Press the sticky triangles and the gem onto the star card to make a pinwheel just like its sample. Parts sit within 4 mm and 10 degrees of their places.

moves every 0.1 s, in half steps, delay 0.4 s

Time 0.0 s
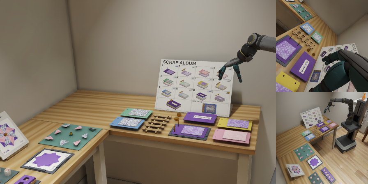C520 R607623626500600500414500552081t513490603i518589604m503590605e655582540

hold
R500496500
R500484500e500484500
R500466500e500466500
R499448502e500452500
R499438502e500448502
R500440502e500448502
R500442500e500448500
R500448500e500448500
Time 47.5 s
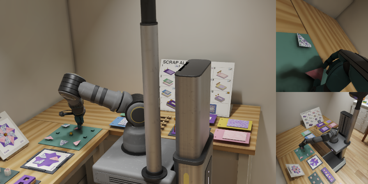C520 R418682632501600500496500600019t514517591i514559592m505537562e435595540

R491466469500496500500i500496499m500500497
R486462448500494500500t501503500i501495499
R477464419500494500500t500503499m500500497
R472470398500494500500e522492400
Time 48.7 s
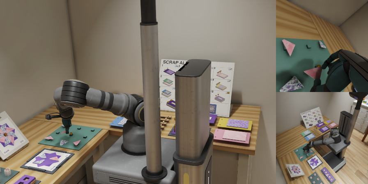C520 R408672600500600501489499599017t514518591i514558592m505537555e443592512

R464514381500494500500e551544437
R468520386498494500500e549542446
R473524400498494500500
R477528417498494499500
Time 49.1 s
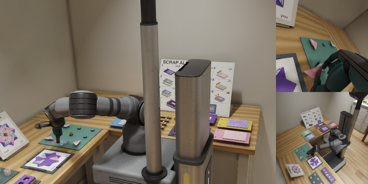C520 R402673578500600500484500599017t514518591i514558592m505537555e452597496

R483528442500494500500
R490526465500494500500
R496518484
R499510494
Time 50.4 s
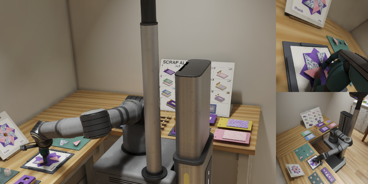C520 R394681552500600501478499598017t514518591i514558592m505537555e463608483

hold
hold
Rt500501499i501497499
Rt500500501i500499500
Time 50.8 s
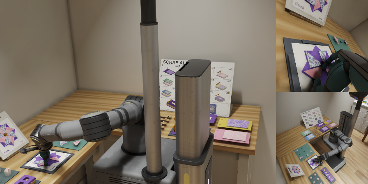C520 R395683552501600502479498598017t514518591i514558592m505537555e462610483

Rt500499500i500501500
Rt500498500i500502500
Rt500497500i500503500
Rt499496500i499504500
Rt498494500i499508500m500500503
Rt499496499i499506499m500500505
Rm500500505
Rm500500504
R500496502m500500503
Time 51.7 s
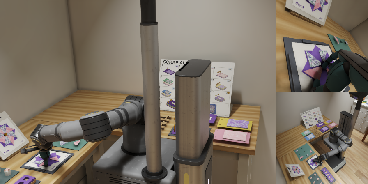C520 R395684552501600502479498598021t514515591i514561592m505537555e462610483

R500488502505500503500
R494484510509500504500
R483486524512500506500
R476494530
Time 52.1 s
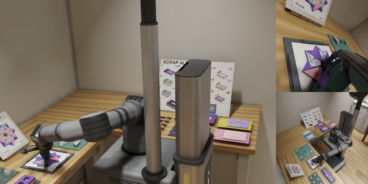C520 R395683552501600502479498598028t513511590i513567591m505537560e462610483

R483504524
R493512512502500501500
R499516504
R500514502
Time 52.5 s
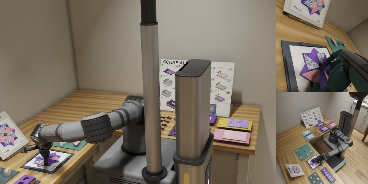C520 R394681554499600506479494598028t513511590i513567591m505537562e463612483

hold
R500510502
hold
hold
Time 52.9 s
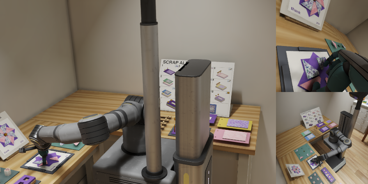C520 R392683557498600509479491597028t513511590i513567591m505537562e461613484

R503496503501506504500t501499501
R506482509502510510500
R514464524506514517500
R523450544507518521500
R534454574509520522500e505498497
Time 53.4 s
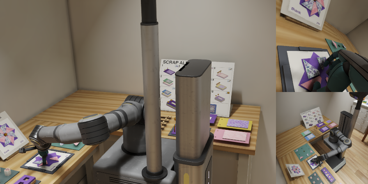C520 R392683556498600508479492598027t512512590i513567591m505537562e460613484

R541464597509520521500e489496507
R545482615509520521500
R544498617509520522500
R537512606511520522500
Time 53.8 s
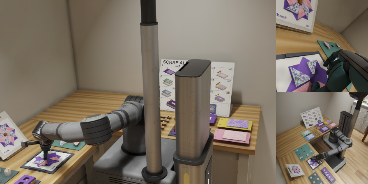C520 R394677561489599512489487599028t513511591i513567591m505537562e463613483

R529522590513520520500
R517526564512518518500
R508526541509516514500
R501518520506510509500
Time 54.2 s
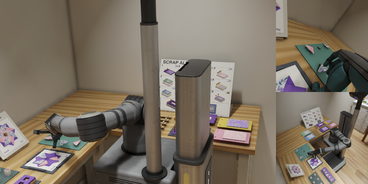C520 R401674580478596519503482598028t513511591i513567591m505537562e459611485

R500510510
hold
hold
hold
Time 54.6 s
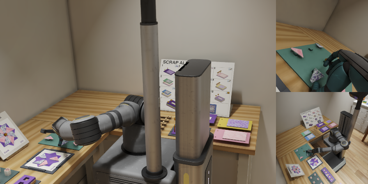C520 R404678591471592528516476596028t513511591i513567591m505537562e453616489

R497508503500502500500
R493516506
R492520508
R492518508500502502500
R495512505
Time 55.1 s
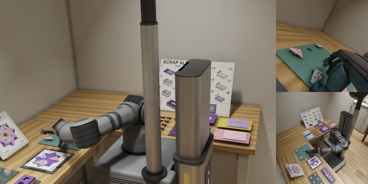C520 R404679592471591529517475595028t513511591i513567591m505537562e453619489

hold
hold
hold
Rt500506499i500495500
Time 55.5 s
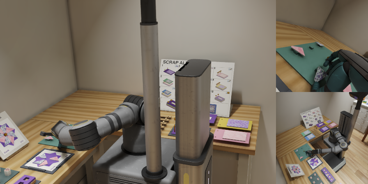C520 R403682593471591529518475595028t513511591i513567591m505537562e452621490

hold
Rt500505500i500495500
Ri500495500
Ri500495500
Ri500495500
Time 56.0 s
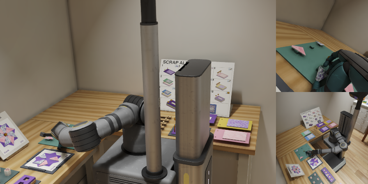C520 R402682593471591530519475595024t513514590i513565591m505537562e452622490

Rt500498500i500499500
Rt500502499i501498499m500500499
Ri500498499m500500497
Rt500504499i500495499
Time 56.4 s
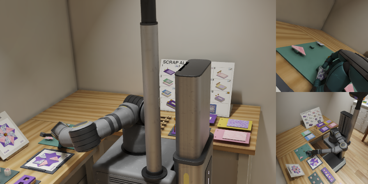C520 R402682593471591530519475595019t514517591i514560592m505537562e452622490

Rm500500497
Ri501494498m500500497
Ri501495498
Rm500500497
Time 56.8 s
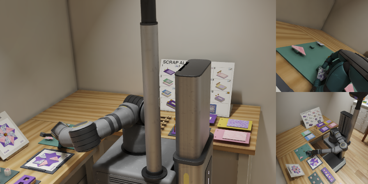C520 R402682593470591530519475595018t514517591i514559592m505537560e452622490

hold
hold
hold
hold
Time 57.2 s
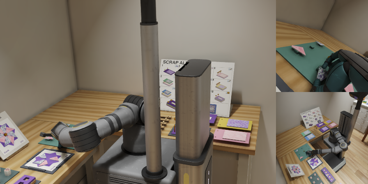C520 R402682593471591530519475595018t514517591i514559592m505537557e452622490

R500496502495506495500
R501488498490512490500
R503474487485518487500
R504462474482522486500
R499454451480524484500
R494456428478526485500e510484491
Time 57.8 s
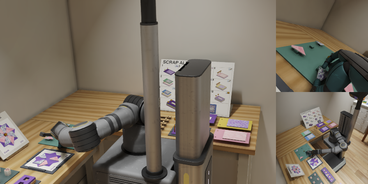C520 R402682593472592529520476595018t514517591i514559592m505537555e452622490

R485472407478526485500e510492491
R479492398478526485500
R474514407476526485500
R477530427476526487500
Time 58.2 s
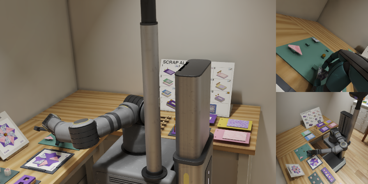C520 R403676587484596521531484594018t514517591i514559592m505537555e451620490

R483538455477522489500
R490536476480518492500
R496524491487512495500
hold
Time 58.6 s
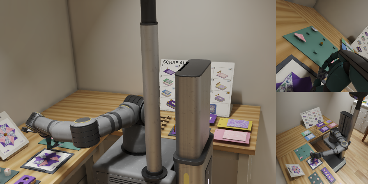C520 R400675570495599510544493589018t514517591i514559592m505537555e452618489

hold
hold
R499508502500506502500
R499514502501510504500
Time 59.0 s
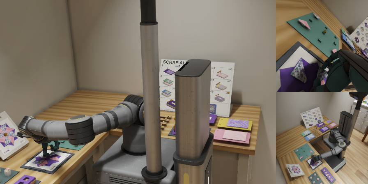C520 R398680565500600500553500585018t514517591i514559592m505537555e448618494

R499518502501510504500
R499514504
R501510504
hold
hold
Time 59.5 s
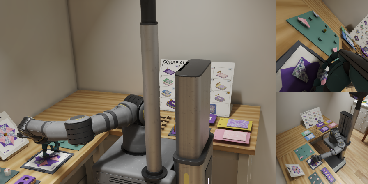C520 R398682565499600500556500583018t514517591i514559592m505537555e447619495

hold
Rt500502499i500497499
Rt499500500i500499500
Rt500499500i500501500
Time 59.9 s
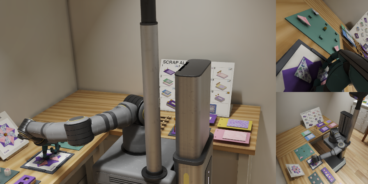C520 R398684565498600501558501582018t514517591i514559592m505537555e447620495

Rt500498500i500502500
Rt500497500i500503500
Rt500496500i500504500
Rt499495500i499508500m500500503
Rt499497500i498508500m500500505
Rt498499500i498507500m500500505
Rt499500500i499505500m500500504
R500496502496500501500
R500490502492500502500t501500500m500500502
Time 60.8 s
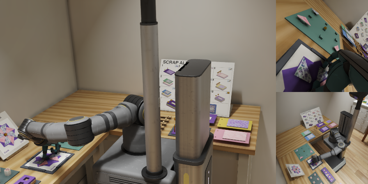C520 R398684565498600501558500582025t514513591i514563591m505537556e447620495

R496486493489500505500i500499500
R488486476489500505500i500497500e503488497
R486492468491500504500i500496500
R488502476
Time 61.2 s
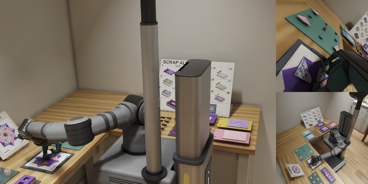C520 R398684565498600500558501582029t512511591i513570591m505536561e447619495

R496510491
R500518500498500500500
R500516502
hold
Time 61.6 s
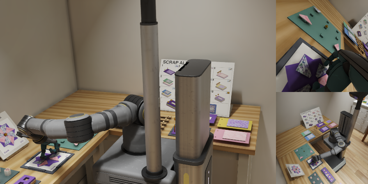C520 R396682561496600494558507581028t513511591i513568591m505536562e447617495

hold
Ri499502503
R498510500
Ri499502504
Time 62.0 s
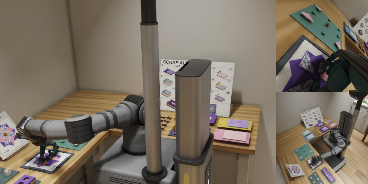C520 R396683560495600493558508581027t513511591i513566590m505536562e447617495

R499504504i499503504
R500494508498502500500
R501482522500504498500i499503504
R502470543500506498500i499504503
R504462569501508498500i500502501
R505462593502508500500i500499499
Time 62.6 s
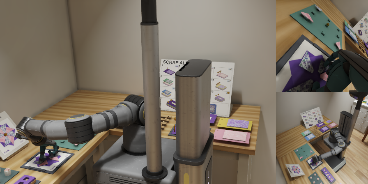C520 R396683560495600494558508581027t513512591i513566590m505536562e447618495

R505468610502508500500i501498498e458498559
R505474620502506500500
R506480624501506498500i500499499
R507486626503506497500
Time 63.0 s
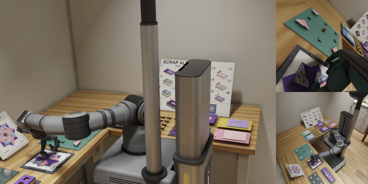C520 R396678568496600494561507579029t513512591i513569594m505536562e444616498

R507490626503508497500
R506494624504508499500
R506498624502508500500e474514600
R506502624502506500500e481516605
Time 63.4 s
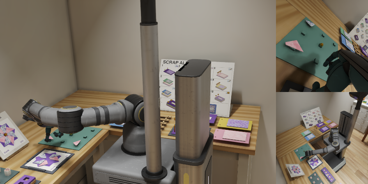C520 R397674588497600495564506576028t513511591i513567592m505536562e437615509

R506506624502506500500e487522612
R506508622504506499500
R505512612504508499500
R504518596504508499500
